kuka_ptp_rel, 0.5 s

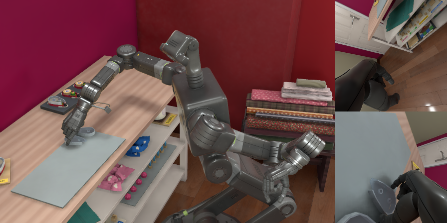R joints 107 48 -105 106 72 -41 -6, 571 -150 845, 37 -17 -92, 42 91 0, 43, tips 15 7 124, 15 86 126, 7 43 74, -10 40 66, -21 39 60. L joints -51 -6 130 117 118 -110 -85, -121 464 921, 11 40 -91, -97 26 0, 12, tips 15 -27 124, 16 -65 126, 7 -44 74, -10 -40 66, -21 -39 59. Torso joints 182. Base. Camera 401 1533 1941, -13 -85 -51, -99 16 -1

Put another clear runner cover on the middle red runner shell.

R: GRIP(35.4)
R: SET_thumb({thumb_x 0.0, thumb_y 3.2, thumb_z 0.0})
R: SET_index({index_x 0.0, index_y -6.0, index_z 0.0})
